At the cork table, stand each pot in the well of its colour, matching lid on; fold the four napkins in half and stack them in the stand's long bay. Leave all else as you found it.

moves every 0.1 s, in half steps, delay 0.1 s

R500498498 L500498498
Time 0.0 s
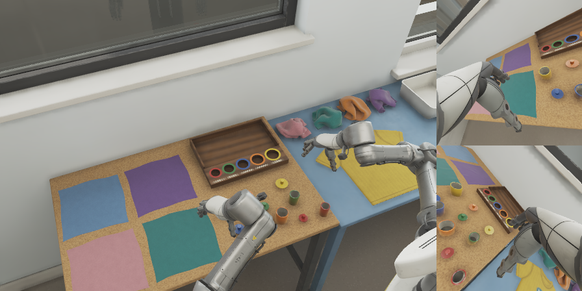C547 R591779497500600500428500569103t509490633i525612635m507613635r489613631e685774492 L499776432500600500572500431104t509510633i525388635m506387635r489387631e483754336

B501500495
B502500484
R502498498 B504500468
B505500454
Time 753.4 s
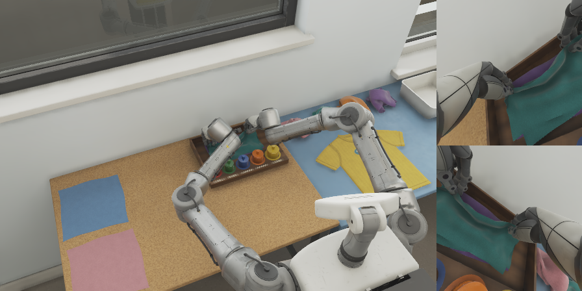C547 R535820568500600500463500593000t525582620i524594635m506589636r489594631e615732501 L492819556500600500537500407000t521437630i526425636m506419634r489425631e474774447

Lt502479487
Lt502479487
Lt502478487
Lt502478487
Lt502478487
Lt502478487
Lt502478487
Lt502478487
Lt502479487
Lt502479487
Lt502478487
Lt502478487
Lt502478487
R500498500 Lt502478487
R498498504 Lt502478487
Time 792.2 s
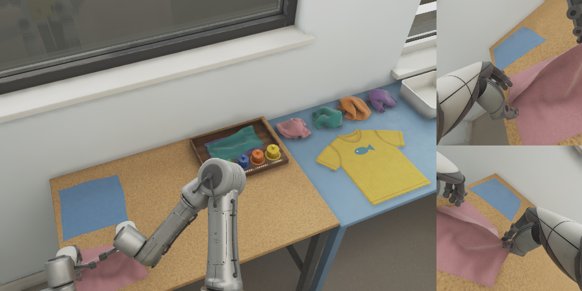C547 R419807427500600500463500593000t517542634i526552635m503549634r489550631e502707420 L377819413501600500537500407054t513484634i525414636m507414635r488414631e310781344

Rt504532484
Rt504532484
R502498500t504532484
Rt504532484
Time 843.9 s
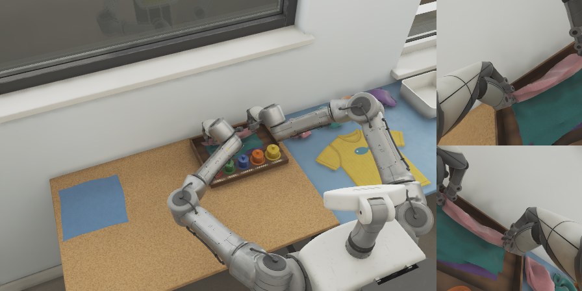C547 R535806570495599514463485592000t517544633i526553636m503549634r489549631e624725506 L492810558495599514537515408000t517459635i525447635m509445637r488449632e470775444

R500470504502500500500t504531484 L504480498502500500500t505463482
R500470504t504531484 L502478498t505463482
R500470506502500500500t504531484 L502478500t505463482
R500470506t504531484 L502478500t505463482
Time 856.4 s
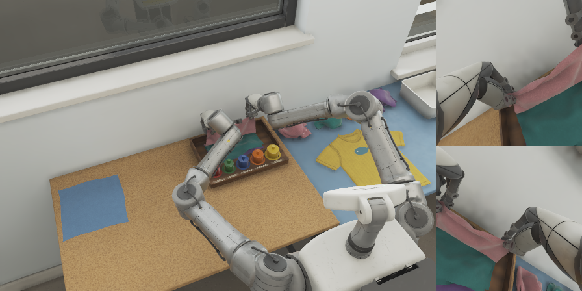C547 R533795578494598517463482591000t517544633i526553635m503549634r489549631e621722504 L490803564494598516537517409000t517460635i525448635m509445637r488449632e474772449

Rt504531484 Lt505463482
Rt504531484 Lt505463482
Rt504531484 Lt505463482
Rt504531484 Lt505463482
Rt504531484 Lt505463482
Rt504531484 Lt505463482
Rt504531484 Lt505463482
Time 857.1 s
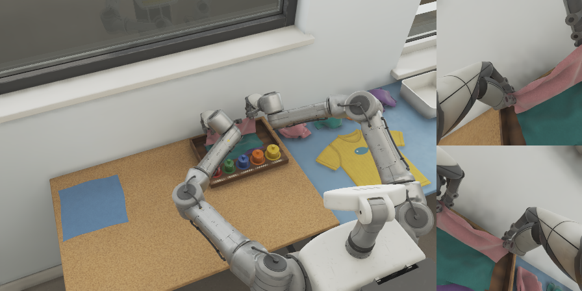C547 R533795578494598517463482591000t517544633i526553635m503549634r489549631e621722504 L490803564494598516537517409000t517459635i525448635m509445637r488449632e474772449

Rt504531484 Lt505463482
Rt504531484 Lt505463482
Rt504531484 Lt505463482
Rt504531484 Lt505463482
Rt504531484 Lt505463482
Rt504531484 Lt505463482
Rt504531484 Lt505463482
Rt504531484 Lt505463482
Rt504531484 Lt505463482
Rt504531484 Lt505463482
Rt504531484 Lt505463482
Rt504531484 Lt505463482
Rt504531484 Lt505463482
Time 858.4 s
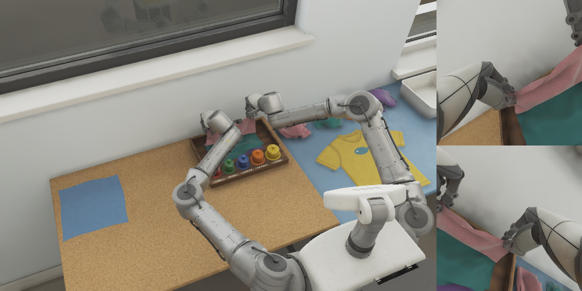C547 R533795578494598517463482591000t517544633i526553635m503549634r489549631e621722504 L490803564494598516537517409000t517460635i525448635m509445637r488448632e474772449

Rt504531484 L502498498t505463482
Rt504531484 Lt505463482
Rt504531484 Lt505463482
Rt504531484 Lt505463482
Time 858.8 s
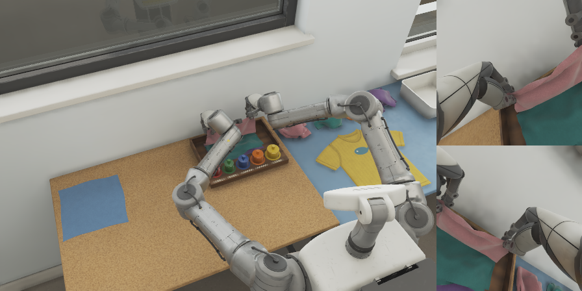C547 R533795578494598517463482591000t517544633i526553635m503549634r489549631e621722504 L490803564494598516537517409000t517459635i525448635m509445637r488449632e474772449

Rt504531484 Lt505463482
Rt504531484 Lt505463482
Rt504531484 Lt505463481m496514492
Rt504531484 Lt505463481
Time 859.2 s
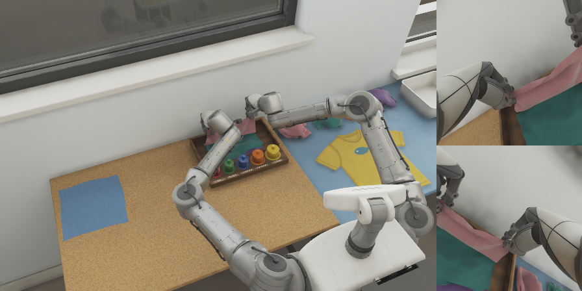C547 R533795578494598517463482591000t517544633i526553635m503549634r489549631e621722504 L490804564494599516537517409000t517459635i525448635m509445637r488449632e474772449

Rt504531484 Lt505463482
Rt504531484 Lt505463482i494520490
Rt504531484 Lt505464482
Rt504531484 Lt505464482
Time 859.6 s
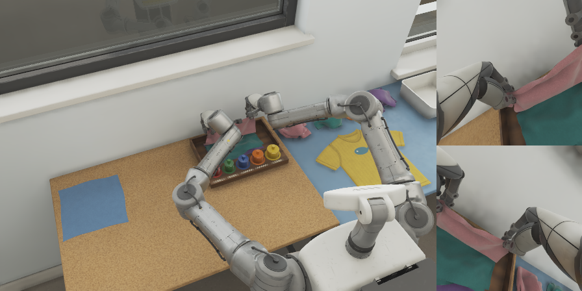C547 R533795578494598517463482591000t517544633i526553635m503549634r489549631e621722504 L490803565494599516537517409000t517458635i525447635m507446636r488449632e474772449

Rt504531484 Lt505464482
Rt504531484 Lt505464482
Rt504531484 Lt505464482
Rt504531484 Lt505464482
Rt504531484 Lt505464482
Rt504531484 Lt505464482
Rt504531484 Lt505464482
Rt504531484 Lt505464482
Rt504531484 Lt505464482
Rt504531484 Lt505464482
Rt504531484 Lt505464482
Rt504531484 Lt505464482
Rt504531484 Lt505464482
Rt504531484 Lt505464482
Rt504531484 Lt505464482
Rt504531484 Lt505464482
Rt504531484 Lt505464482
Rt504531484 Lt505464482
Rt504531484 Lt505464482
Rt504531484 Lt505464482
Rt504531484 Lt505464482
Rt504531484 Lt505464482
Rt504531484 Lt505464482
Rt504531484 Lt505464482
Rt504531484 Lt505464482
Rt504531484 Lt505464482
Rt504531484 Lt505464482
Rt504531484 Lt505464482
Rt504531484 Lt505464482
Rt504531484 Lt505464482
Rt504531484 Lt505464482
Rt504531484 Lt505464482
Rt504531484 Lt505464482
Rt504531484 Lt505464482
Rt504531484 Lt505464482
Rt504531484 Lt505464482
Rt504531484 Lt505464482
Rt504531484 Lt505464482
Rt504531484 Lt505464482
Rt504531484 Lt505464482
Rt504531484 Lt505464482
Rt504531484 Lt505464482
Rt504531484 Lt505464482
Rt504531484 Lt505464482
Rt504531484 Lt505464482
Rt504531484 Lt505464482
R502502496t504531484 L500500498t505464482
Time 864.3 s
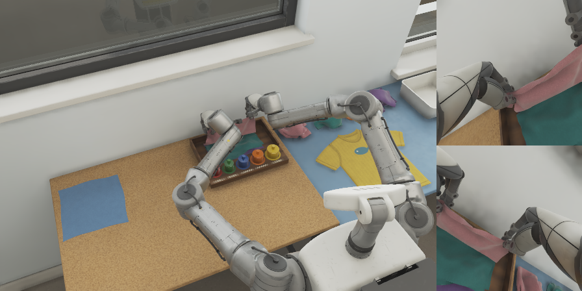C547 R533795578494598517463482591000t517544633i526553635m503549634r489549631e621722504 L490803564494598516537517409000t517458635i525447635m507446636r488449632e474772449

R502504496t504531484 L500502498t505464482
R500508496t504531484 L498504498t505464482
R500512496t504531484 L498504498t505464482
R500514494t504531484 L498506498t505464482
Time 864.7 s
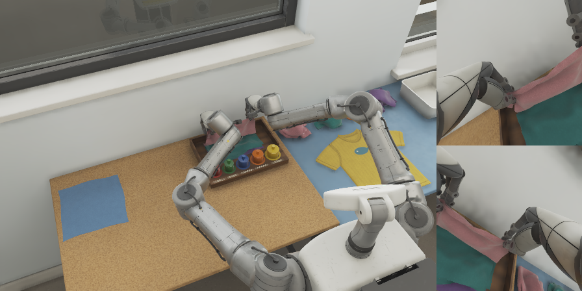C547 R533797578494598517463482591000t517544633i526553635m503549634r489549631e621723504 L490804565494598516537517409000t517458635i525447635m507446636r488449632e474772448

R500516492498500500500t504531484 L498508498t505464482e504502504
R500518490t504531484 L498510498t505464482e504502504
R500518490t504531484 L498510496498500500500t505464482e506502506
R502518490498500500500t504531484 L500510496t505464482
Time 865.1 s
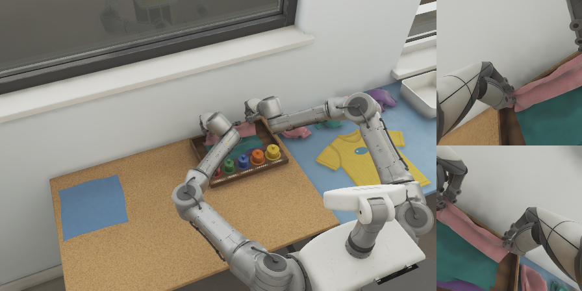C547 R532801576494599516463483592000t517544633i526553635m503549634r489549631e621725505 L489807565494599516537517409000t517458635i525447635m507446636r488449632e474773448

R506518490t504531484 L502510496498500500500t505464482
R506518488498500498500t504531484e492508500 L502510494t505464482
R506516488498500498500t504531484 L502510494498500498500t505464482
R504514488498500500500t504531484 L502510492496500498500t505464482
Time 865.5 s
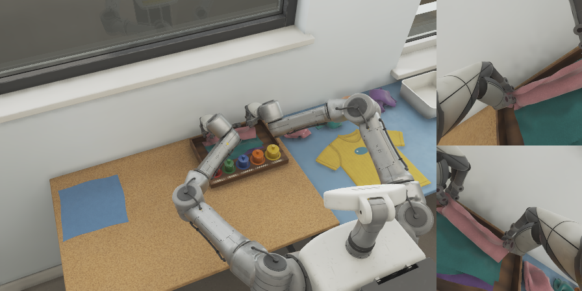C547 R533805574495599514463485592000t517544633i526553636m503549634r489549631e621726505 L489809564494599514537516408000t517458635i525447635m507446636r488449632e474774448

R506516488498500500500t504531484 L502510492t505464482
R506516488498500498500t504531484 L504510494498500500500t505464482
R506516486496500498500t504531484 L504508494t505464482
R506514486t504531484 L504508492498500498500t505464482
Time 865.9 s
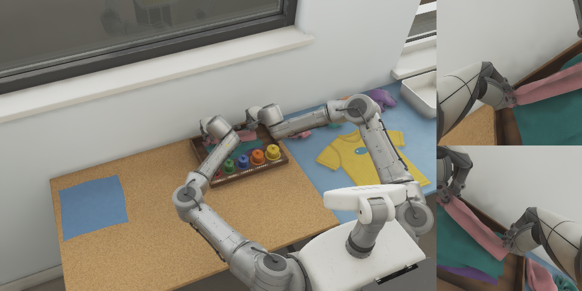C547 R534809572495599512463487592000t517544633i526553636m503549634r489549631e621727506 L490812563495599512537513408000t517458635i525447635m507446636r488449632e474775448

R508512486498500500500t504531484 L504508490t505464482
R508514486498500500500t504531484 L504508490498500500500t505464482
R508514484498500498500t504531484 L504508492496500500500t505464482
R508512484496500498500t504531484 L504508492496500498500t505464482
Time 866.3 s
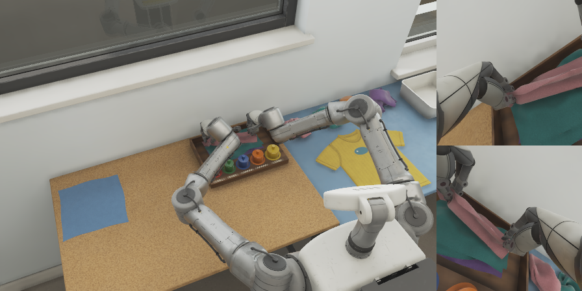C547 R535813569496599511463489592000t518544633i526553636m503549634r489549631e622728507 L490814561495599511537512408000t517458635i525447635m507446636r488449632e473776447

R508512484t504531484 L506506490496500498500t505464482
R508512484496500498500t504531484e494504500 L504506490t505464482
R506508486496500498500t504531484e492502498 L504504492496500498500t505464482
R504504488t504531484e494502498 L504502492t505464482
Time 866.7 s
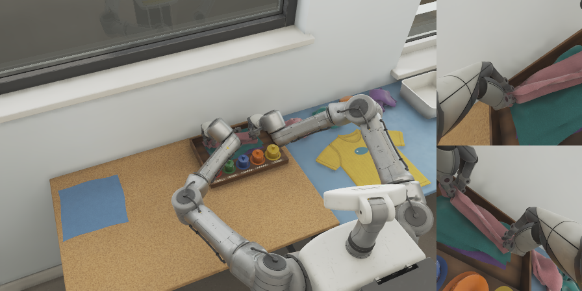C547 R536815566497600508463492592000t518544633i526553636m503549634r489549631e623728507 L491816559496600508537509407000t517458635i525447635m507446636r488449632e473777447

R506504492498500500500t504531484 L504500494t505464482
R506502494t504531484 L502500494t505464482
Rt504531484 L502500496498500500500t505464482
Rt504531484 Lt505464482
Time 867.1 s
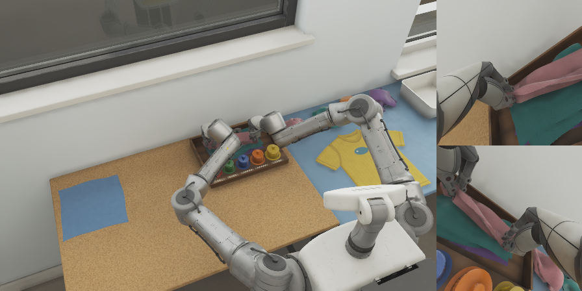C547 R537817564497600506463493593000t518544633i526553636m503549634r489549631e623728507 L491817558497600507537507407000t517458635i525447635m507446636r488449632e473777446

R502498498t504531484 Lt505464482
Rt504531484 Lt505464482
Rt504531484 Lt505464482
Rt504531484 Lt505464482
Rt504531484 Lt505464482
Rt504531484 Lt505464482
Rt504531484 Lt505464482
Rt504531484 Lt505464482
Rt504531484 Lt505464482
Rt504531484 Lt505464482
Rt504531484 Lt505464482
Rt504531484 Lt505464482
Rt504531484 Lt505464482
Rt504531484 Lt505464482
Rt504531484 Lt505464482
Rt504531484 Lt505464482
Rt504531484 Lt505464482
Rt504531484 Lt505464482
Rt504531484 Lt505464482
Rt504531484 Lt505464482
Rt504531484 Lt505464482
R502500496t504531484 L502498496t505464482
R502500496498500498500t504531484 Lt505464482
R502500496t504531484 L502500494t505464482
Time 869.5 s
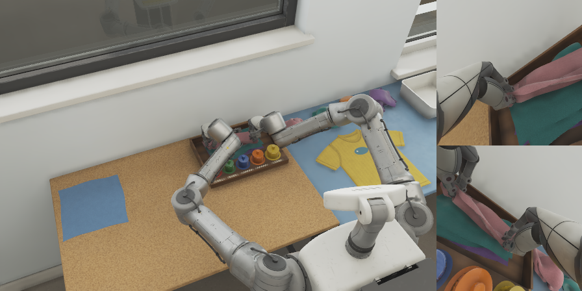C547 R537817564497600506463493593000t518544633i526553636m503549634r489549631e623728507 L491817558497600506537507407000t517458635i525447635m507446636r488449632e473777447

R502498494t504531484 L504500492498500498500t505464482
R504500492498500500500t504531484 L504500492t505464482
R504500492496502498500t504531484 L504498492498500498500t505464482
R504500492t504531484 L504500490496500498500t505464482
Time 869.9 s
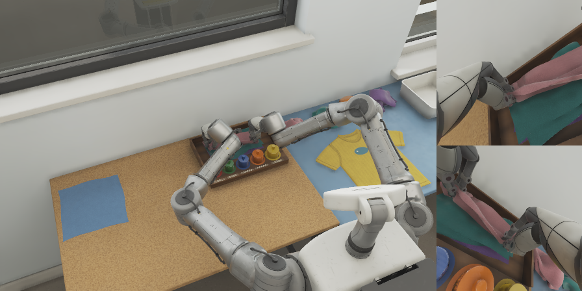C547 R537817563498600505463495593000t518544633i526553636m503549634r489549631e623728506 L492818557498600505537505407000t517458635i525447635m507446636r488449632e473777446

R504500492498500498500t504531484 L504500490t505464482
R504500494496500498500t504531484 L506500492496500500500t505464482
R504500494t504531484 L506500492t505464482
R504500494498500500500t504531484 L504500492498500498500t505464482
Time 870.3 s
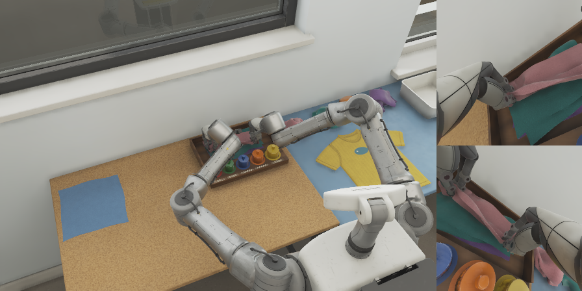C547 R538818562500600502463498593000t518544633i526553636m503549634r489549631e623727506 L492818556499600502537503407000t517458635i525447635m507446636r488449632e472777446

R504500494498500498500t504531484 L504500492498500498500t505464482
R502500494t504531484 L504498494t505464482
R502500494498500500500t504531484 L502498494498500500500t505464482
Rt504531484 Lt505464482
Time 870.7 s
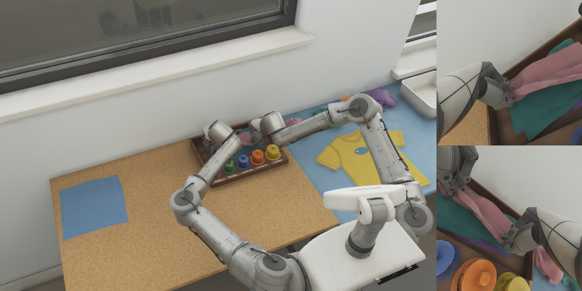C547 R538818561501600501463500593000t518544633i526553636m503549634r489549631e623727506 L493818554500600501537501407000t517458635i525447635m507446636r488449632e472777446

Rt504531484 L502498498t505464482
Rt504531484 Lt505464482
Rt504531484 Lt505464482
Rt504531484 Lt505464482
Rt503530485 Lt505464482m498513493
Rt502523489i495485493m502496497r500505501 Lt503473488i496513494m499507495r500496500
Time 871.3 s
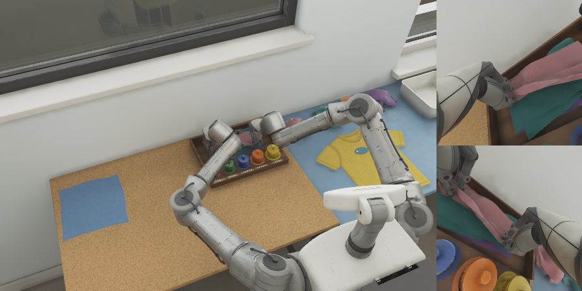C547 R538818561500600500463500593000t518544633i526553636m503549634r489549631e623727506 L493819554500600500537500407000t517458635i525447635m507446636r488449632e472777446

Rt500506497i498501499m503507500r500510501 Lt500494496i499495500m499492499r500488500
Rt498492501i499509500m503518503r500513501 Lt498510499i500484501m499486500r500484500
Rt498488501i499513499m502517502r500513500 Lt498515500i500482499m499482500r500483500
Rt498486502i499512499m501513501r500509499 Lt497516502i500485499m499487500r500490500
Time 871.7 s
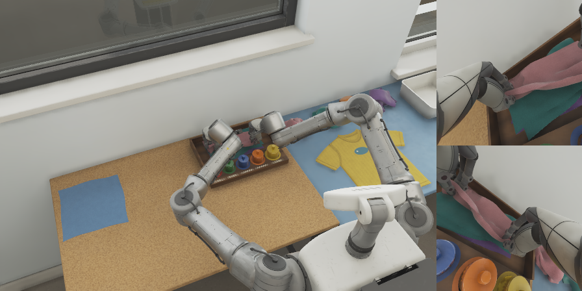C547 R538818561500600500463500593003t517542633i525560635m506562636r489561632e623727506 L493819554500600500537500407009t517461633i525436636m507436636r488435631e472777446

Rt499494501i500507500m500503499 Lt499507501i500494499m499494499r500494500
Rt500499500i500501500 Lt500501500r500498500
hold
Rt500501500i500499500
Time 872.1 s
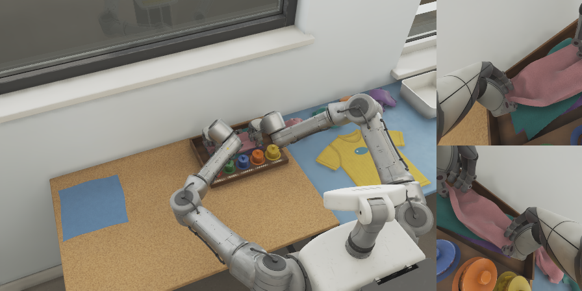C547 R538818561500600500463500593019t516533634i525568635m506568635r489568631e623727506 L493819554500600500537500407028t515472634i525427635m506427635r488427631e472777446

hold
L502498496m500501500
R502498496 L504498494
R504498494 L504498492
R504496494 L504498492
R504496494 L504498490
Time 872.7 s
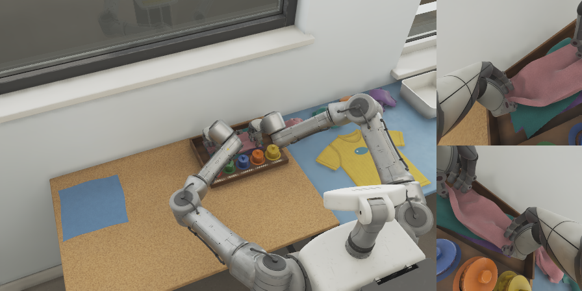C547 R538818560500600500463500593018t516533634i525568635m506568635r489568631e623727506 L493819553500600500537500407028t515471634i525427635m506428635r488427632e472777445

R502498494 L504496490
R504498494 L504496488
R504498492 L506498488e498498498
R504496492 L506498488e498498498
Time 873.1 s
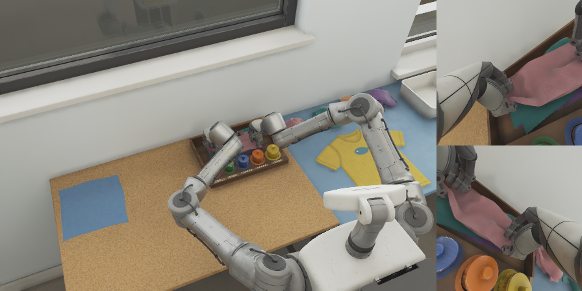C547 R539818559500600500463500593018t516533634i525568635m506568635r489568631e623726506 L494818551500600500537501407028t515471634i525427635m506428635r488427632e470778444

R504498492 L506498488e498500498
R504498494 L506498488
R504496494 L506496490
R504494494 L504494490
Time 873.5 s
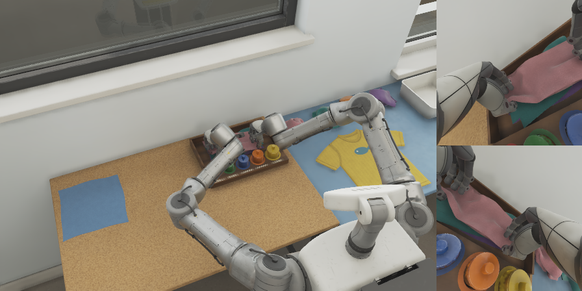C547 R539818558500600500463500593018t516533634i525568635m506568635r489568631e624725506 L495818549500600500537501407028t515471634i525427635m506428635r488427632e469777443

R502492494 L504494490
R502490496 L502490494
R502486498 L502486498
R502476498 L502476498
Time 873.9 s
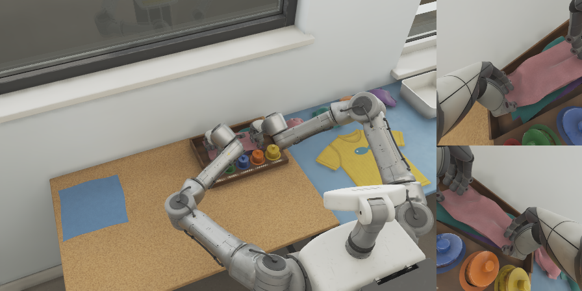C547 R539816558500600500463500593018t516533634i525568635m506568635r489568631e625725506 L495817548500600500537501407028t515471634i525427635m506428635r488427632e468777442

R502466498 L502466498
R502456498e496476490 L502456498
R502452498e494472488 L502450498
R500448498 L500448498
